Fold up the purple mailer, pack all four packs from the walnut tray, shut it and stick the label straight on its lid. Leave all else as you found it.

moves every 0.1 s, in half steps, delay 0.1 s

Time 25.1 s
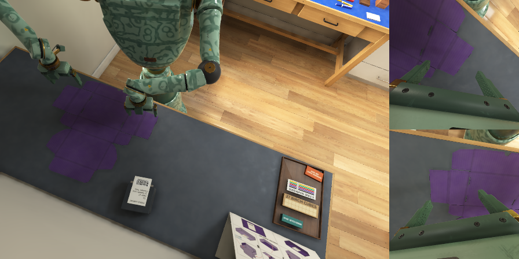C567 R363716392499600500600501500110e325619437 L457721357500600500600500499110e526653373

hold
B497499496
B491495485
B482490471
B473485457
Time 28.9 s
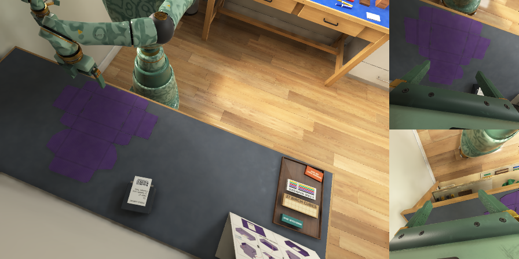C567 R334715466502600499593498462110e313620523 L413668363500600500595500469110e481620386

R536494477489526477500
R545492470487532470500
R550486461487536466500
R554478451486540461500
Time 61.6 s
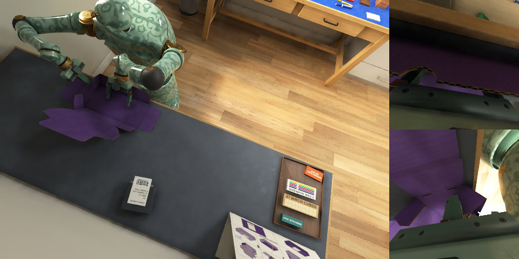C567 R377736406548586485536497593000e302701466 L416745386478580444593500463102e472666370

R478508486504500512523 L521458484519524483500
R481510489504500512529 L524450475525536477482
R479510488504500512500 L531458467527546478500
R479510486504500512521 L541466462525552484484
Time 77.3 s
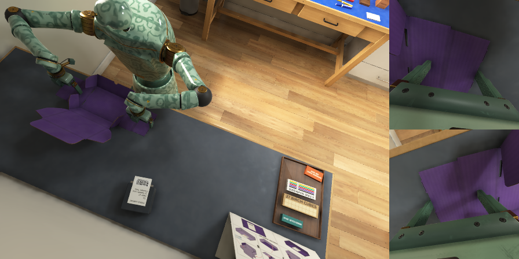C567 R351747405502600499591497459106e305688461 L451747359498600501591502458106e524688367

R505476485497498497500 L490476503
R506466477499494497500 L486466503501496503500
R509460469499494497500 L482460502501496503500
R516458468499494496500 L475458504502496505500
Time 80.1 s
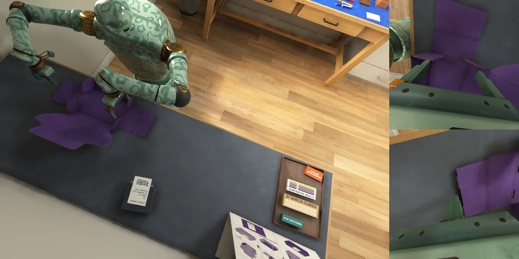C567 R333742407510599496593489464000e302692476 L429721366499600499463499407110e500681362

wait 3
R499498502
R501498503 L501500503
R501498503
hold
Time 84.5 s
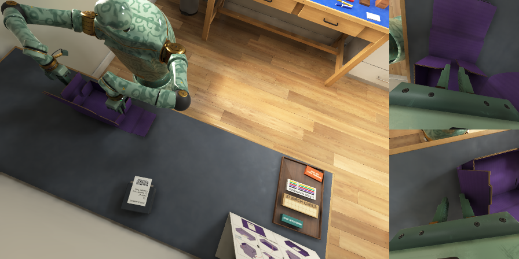C567 R361727397522597491590476465028e307680460 L429731367499600497464497407016e500688360

R520498490490500475500
R508500495
L499522502
hold
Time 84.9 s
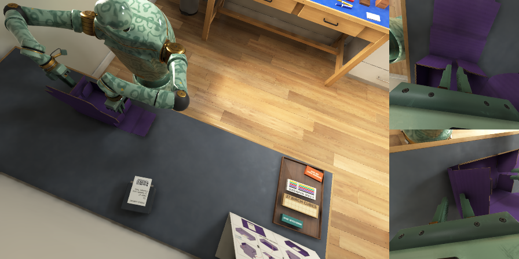C567 R366727395538591485585459467028e305685462 L428732367499600499464499407014e499688360

hold
hold
R499502497
R499502496
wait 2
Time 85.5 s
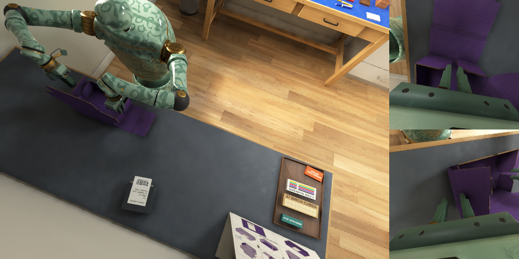C567 R366727395538591484585459467029e305685462 L428732367499600499464498407014e499688360

hold
R522506487487498483506
R544512473476498468511
R545520470473498475500
R536526472475500493500
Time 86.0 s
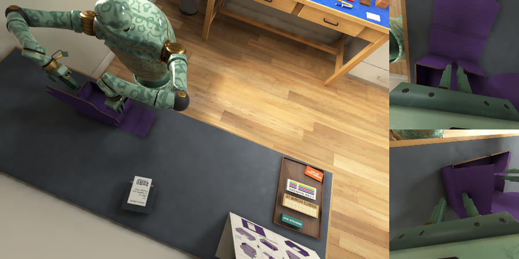C567 R370728392548585477580447472040e304690463 L428732367499600499464499407014e499688360

R525530479479502518503
R516534485485506537500
R507532488482510549500
R498530489479514552494
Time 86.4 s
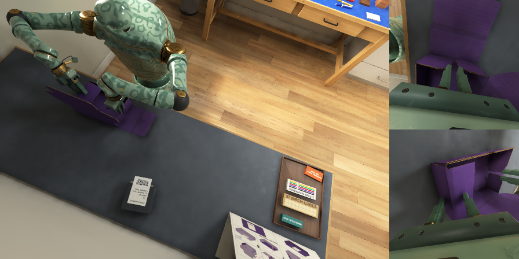C567 R375733388539585464585452479042e305690460 L428732367499600499464498407014e499688360

R491524488477516551500e531452450
R491524484478518549490
R487522483480522548494
R488520481482522544490
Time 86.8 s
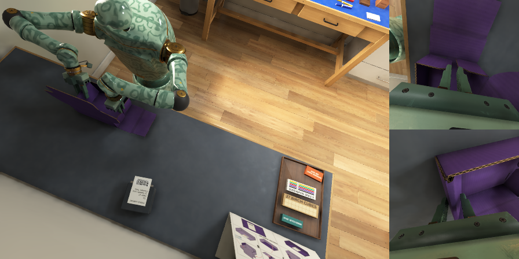C567 R373738386502586448595482474028e311681449 L428732367499600499464498407014e499688360

R488514487488516528500
R487512495496506511500
R486514497
R488514498503500503493
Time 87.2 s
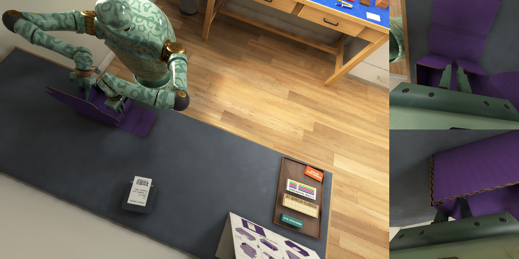C567 R372739384479578441593498464023e319675439 L428732367499600499464498407014e499688360

R489514496503502503504
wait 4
R487508500503500503490
R487502502503498503500
R487500502503496503500
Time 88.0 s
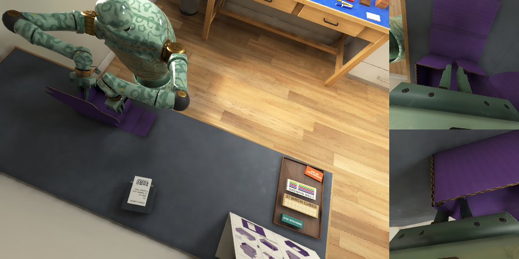C567 R372739384480578441594498465022e319675439 L428732367499600499464498407014e499688360

hold
R494500500503500503490
R494502500503500503490
R494502500502500505491
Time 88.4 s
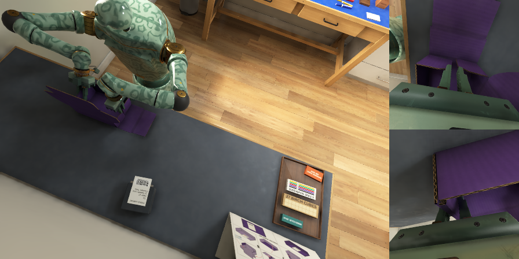C567 R371739384481579441594498466019e318676441 L428732367499600499464499407015e499688360

hold
hold
hold
hold
R494498500
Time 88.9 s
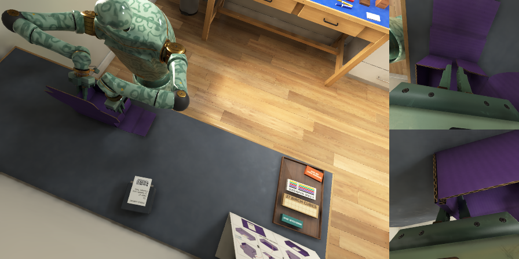C567 R371739384480579441594498466018e318675441 L428732367499600499464499407014e499688360

R494496500
hold
R496498499
hold
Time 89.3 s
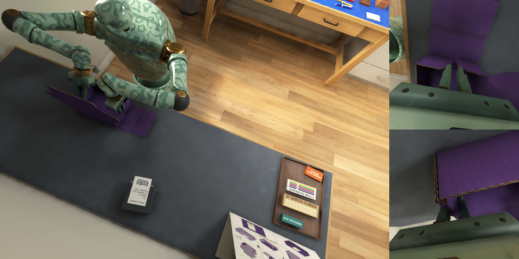C567 R371738384480579442594499466016e318675441 L428732367499600499464499407014e499688360

hold
R496508499501500503507
R496518499
R496524499
R496532499
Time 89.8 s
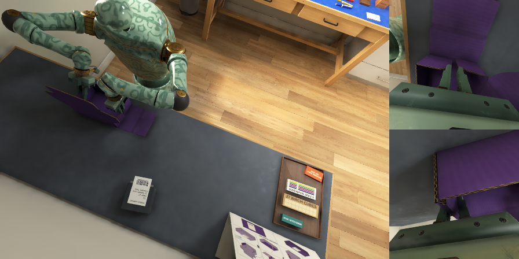C567 R371739384479578441594499466017e318675440 L428732367499600499464498407014e499688360

R496538501
R496542501507498498507
R496538501
hold
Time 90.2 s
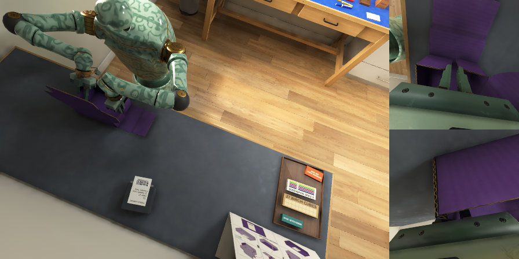C567 R371741384479577440594499466020e318677439 L428732367499600499464498407015e499688360

hold
R496526501504500501500
hold
hold
R494510498504500501490
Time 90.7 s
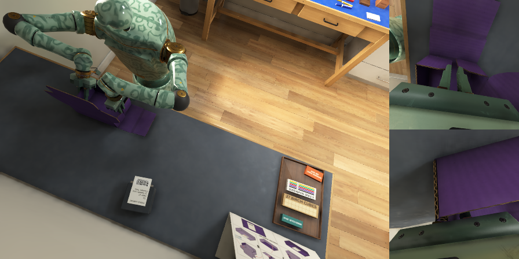C567 R371742384480578441594499466019e318678439 L428732367499600499464498407015e499688360

R494500500
R494496498
R496496499499498504492
R499496497497498503493
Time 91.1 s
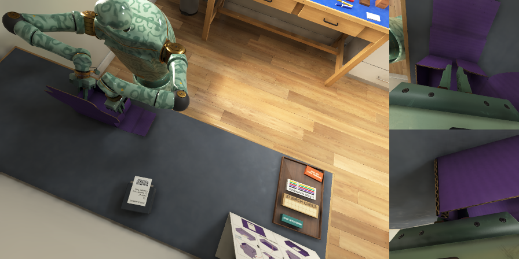C567 R371742384479580443594499465013e318677440 L428732367499600499464499407014e499688360

R501498498497498501494
R501498498496496501495
R501498498496496501495
R501498498496496501495
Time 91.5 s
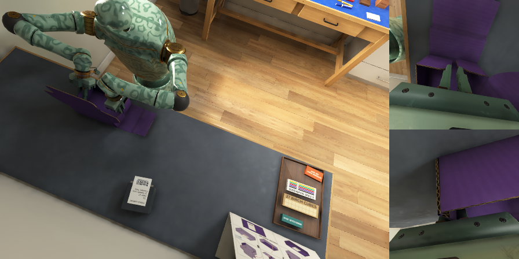C567 R370742384478580444594501465010e318676439 L428732367499600499464499407014e499688360

R501500496496496499507
R501508496
R501516498
R503524499
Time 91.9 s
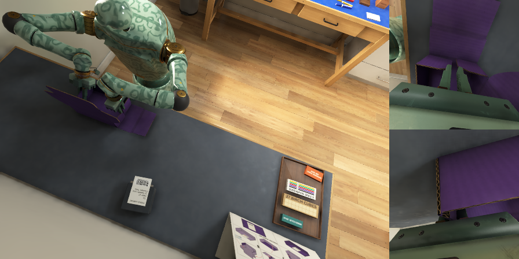C567 R370742384479580443594501465010e318677439 L428732367499600499464498407014e499688360

R501532498
R503532499
hold
R501530498
hold
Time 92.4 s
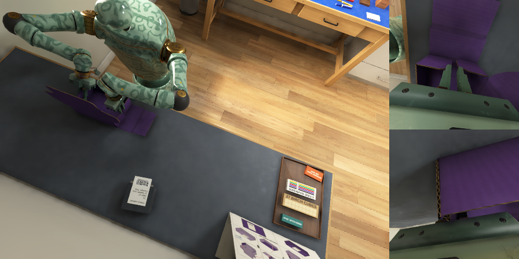C567 R370742384479580443594501465011e318677439 L428732367499600499464498407014e499688360

R501526498496498499490
R501512498
R499498497
R499496497
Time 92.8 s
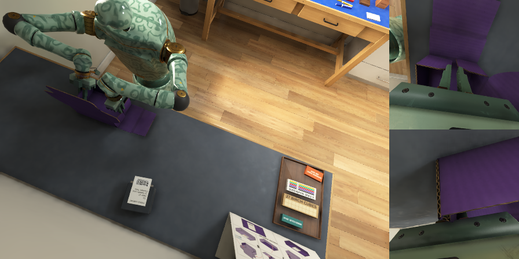C567 R370742384479580443594501465010e318677439 L428732367499600499464499407014e499688360

R499496497496496499500
R501496498
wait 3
R501508498496496499507
R501518498
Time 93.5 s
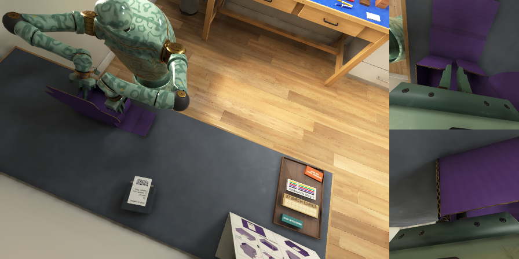C567 R370742384478580444594501465010e318677439 L428732367499600499464499407014e499688360

R501526498496498499500
R498536499
R498538499
hold
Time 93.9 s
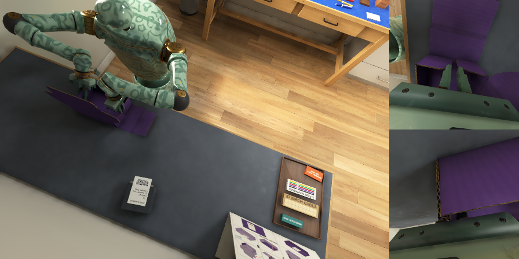C567 R370742384479580444594501465011e318678439 L428732367499600498464498407014e499688360

hold
R499534497494496500508
hold
hold
R499534497
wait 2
R496514499493498502490
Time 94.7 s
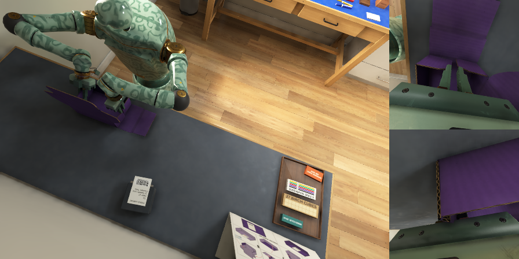C567 R370743384479581445594500465011e318678439 L428732367499600498464498407014e499688360

R496498499
R496494499
hold
hold
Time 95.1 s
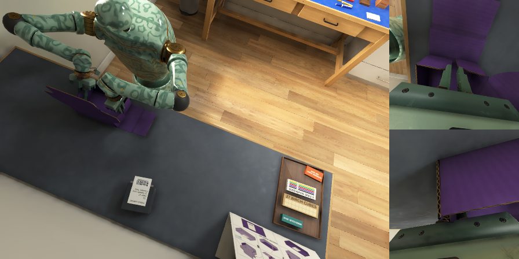C567 R370743384479581445594501465010e318677439 L428732367499600499464499407014e499688360

hold
R497504497
R499512497
R499520497
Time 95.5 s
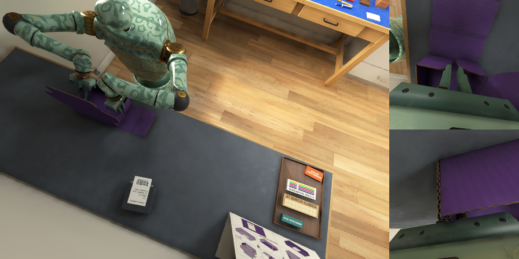C567 R370743385478581445594502465009e318677439 L428732367499600499464499407014e499688360

R498528499
hold
R498530499
hold
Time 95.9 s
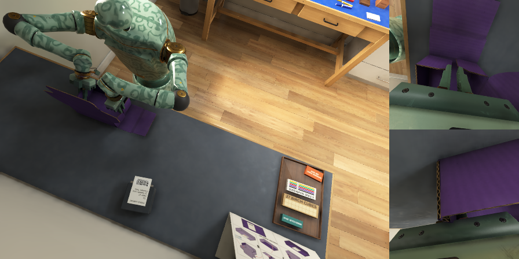C567 R370743385478581445594502465009e318677439 L428732367499600499464498407015e499688360

hold
hold
hold
R498528499
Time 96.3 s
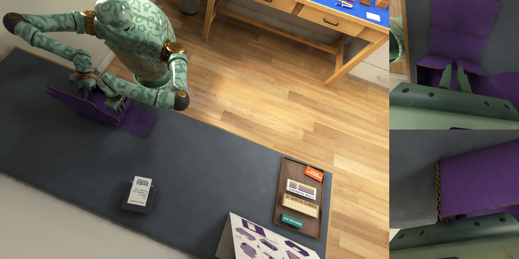C567 R370743385478581445594502465009e318677439 L428732367499600499464498407015e499688360

R498528499492496499507
hold
R499530497
R497532497
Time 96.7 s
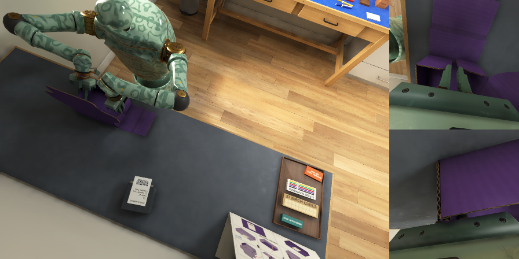C567 R370743385479581445594501465010e318678439 L428732367499600499464498407015e499688360

hold
hold
R497530497 L506490500503490499505
L514462497504476499500
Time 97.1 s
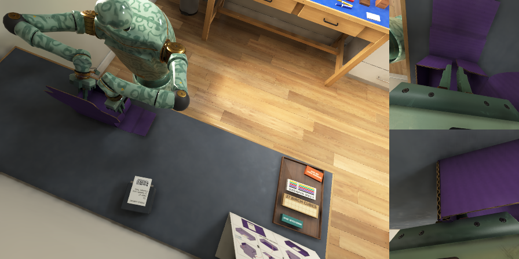C567 R370743385479581445594501465010e318678439 L428732367499600499464498407015e499688360

R497528497 L531464490505460504494
L549482484508450507489
R497526497 L560500481509444510500
L561502479509442510493
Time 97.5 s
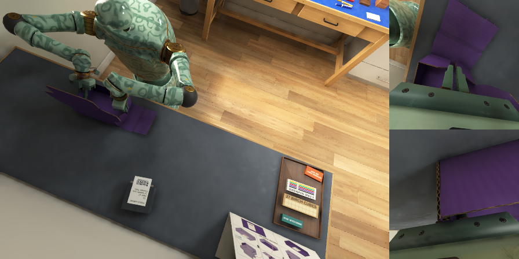C567 R371743385480581445594500467010e317678440 L436726365495600502494502400007e507683362

R497524497 L559502479509442510500
L558504481509444510500
R495522496 L556508482509444505500
R495520496 L551514482510442502500
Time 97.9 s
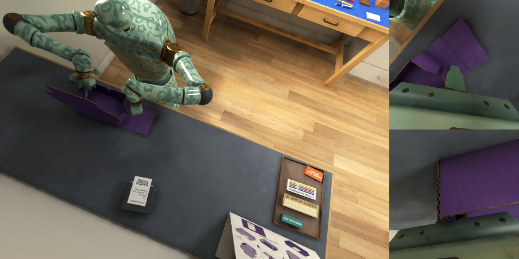C567 R371743385481581445595500467010e317678440 L448727362486599505535509407000e524685367

L549516484511442500500
R497518497 L549516484513444500500
L549516484513444500500
R497516497 L549516484511442500500
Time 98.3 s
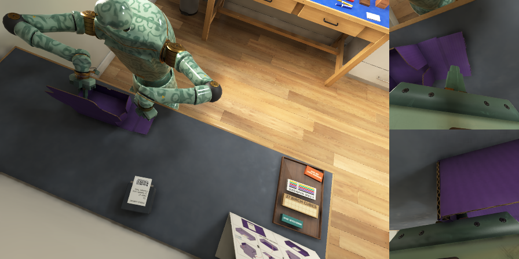C567 R371743385481581445595500467010e317678440 L459729358483598506569516430000e535687373

L549516484511442500500
R495514496 L544520484511446500500
L529546489505466493500
L512568496498486487500
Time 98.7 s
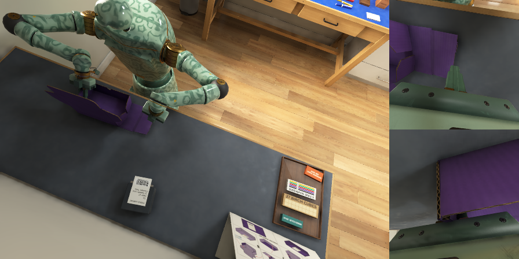C567 R371743385481581445595500467010e317678440 L469733355481598506591520464000e544690379

L501554498498496489500
L498522499498500495500
hold
hold
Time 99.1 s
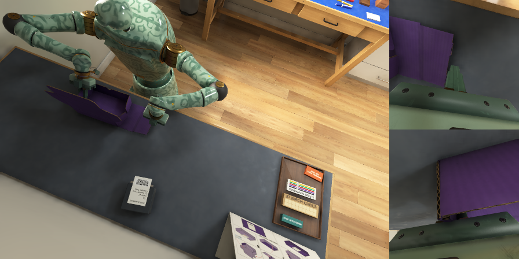C567 R371743385481581445594500467010e317678440 L469742355487599504593514466000e544693379

hold
hold
L499502497
L497504497
hold
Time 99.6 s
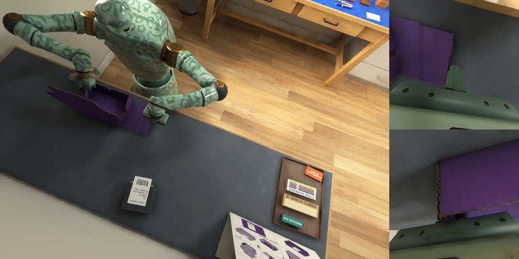C567 R371743385481581445594500467010e317678440 L469742355487599504593514466000e544693379

hold
hold
L504516506502498505500
L509530512504496508500
L507530511
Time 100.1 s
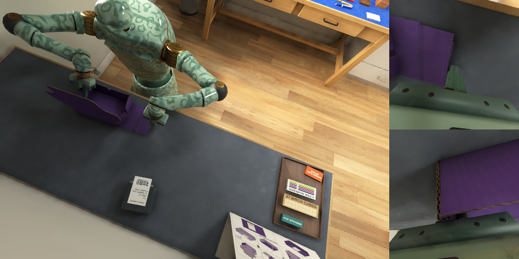C567 R371743385481581445594500467010e317678440 L469743355486599505593515466000e544694379

L497522508
L485512505
L481508506502500501500
L481504506502500505500
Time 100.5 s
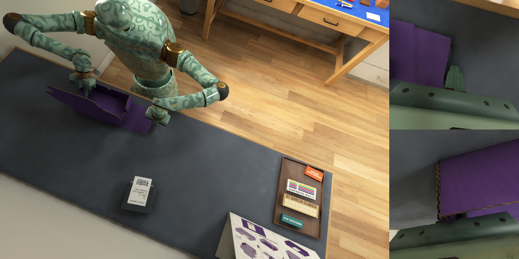C567 R371743385480581444595500467010e317678440 L470747357484599505593517468000e546695380

L486500503503500510500
L489496500507500522500
L491492501511500529500
L490486503511500534500
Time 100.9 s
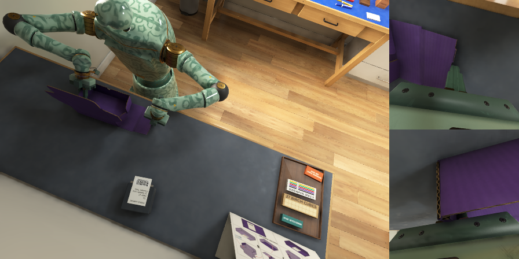C567 R371743384481581445594500467010e317678440 L468747357477597508592524468000e547697381

L486482503511500534500
L476470508510500531500
L464458512509500527500
L451458518511500529500
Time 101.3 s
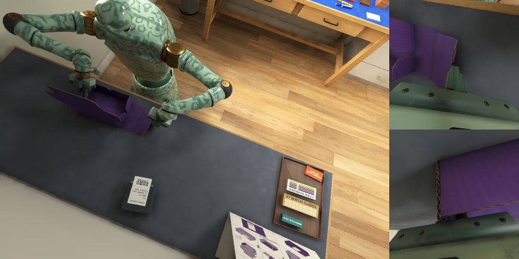C567 R371743385480581445594501467010e317678440 L465743358456588515584547471000e552699386

L447470517511500529500
L455490513502500511500
L464510510494500487500
L476524508488502464500
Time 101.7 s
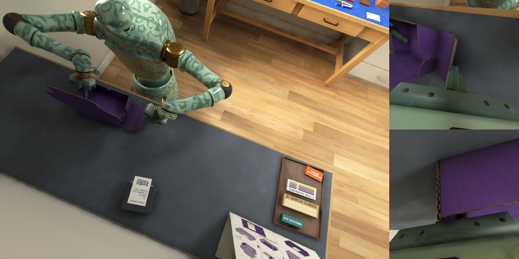C567 R371743385480581445594501467010e317678439 L456737361442579519575561474000e551700385

L485530505484502450500
L493530502482500444500
L497522501482500444500e423450449
L491492501486500457500e427442461
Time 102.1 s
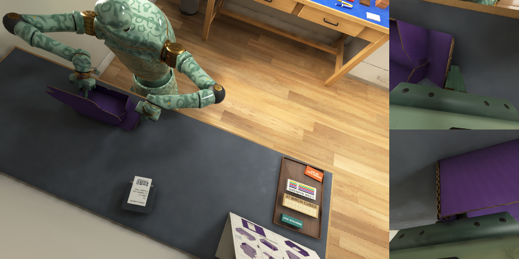C567 R371743385480581445594500467010e317678440 L453741362465593512588537469000e540694375

L482458504491500473510e441442476
L474444508495500490506e459452489
L469446510499500502511e474462497
L467456509503500510500e485478499
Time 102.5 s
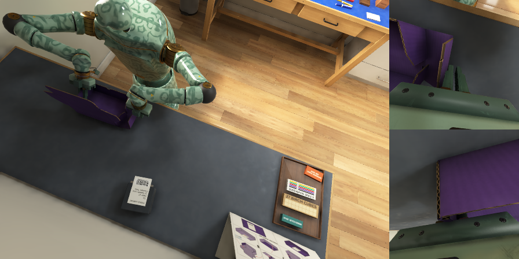C567 R371743385481581445594500467010e317678440 L450736364490599503594510467001e527683369

L467464509505500515511
L464474510509500522500
L462482512510500531510
L458492510511500540500
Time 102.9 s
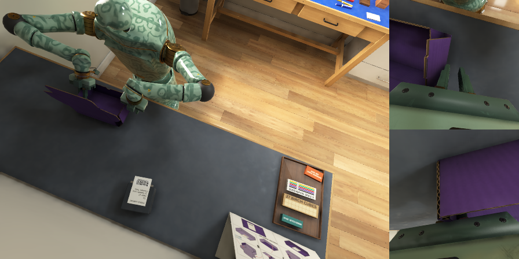C567 R371743385481581445594500467010e317678440 L443728366480598507592521468021e526681369

L452498510509500546504
L445508512506502549500
L441516511498502546507
L450526503483500524500
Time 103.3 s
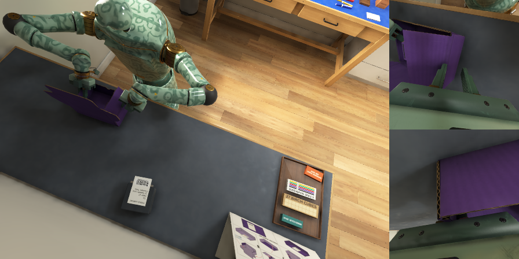C567 R371743385481581445595500467010e317678440 L435727368455589512583546470035e531690370

L463538497468498495500
L477542494456492475500
L491538490447488470495
L499530485443484469500
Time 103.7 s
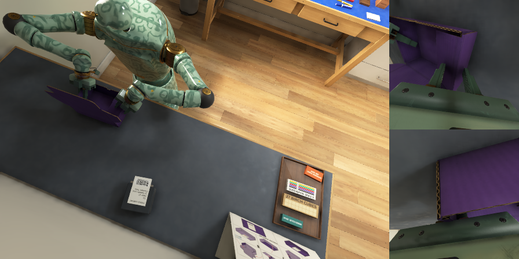C567 R371743384480581445594501466010e318678439 L426734368449586495580546461042e526691367

L499526478445480469495
L499522474445474469500
L501520475450474473495
L502514482468482484500
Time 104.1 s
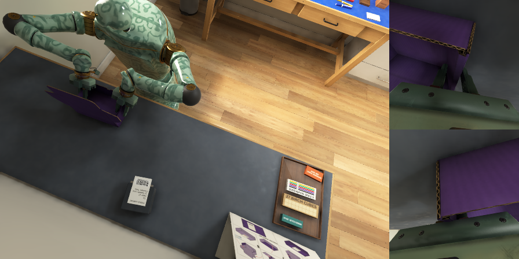C567 R371743384480581445594501466010e318678439 L425739365470584455591512461032e508680363

L506510489488492493492
L511508493
L515510493499500496490
L518510492499498496490
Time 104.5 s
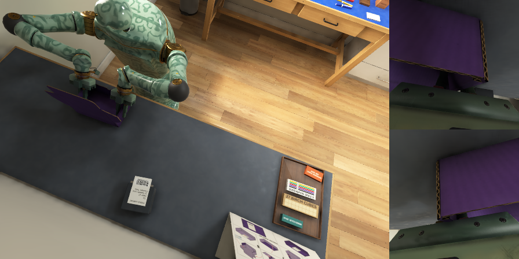C567 R371743384480581445594501466010e318678439 L425740363479578442594501467024e498675364

L519510490499498496490
L514510490500498494490
L512510491500498494491
L510512491500498494492
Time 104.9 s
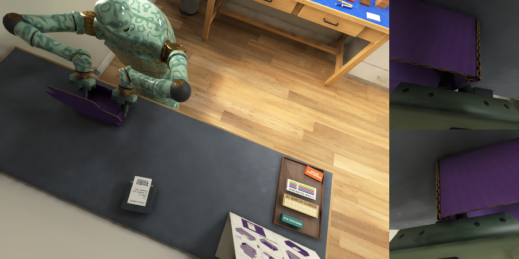C567 R371743384480581445594501467010e318678439 L426740363478578441594502467016e500675364

L509512493502498494493
L509512493502498494493
L507512492500498494494
L506510494499500496495
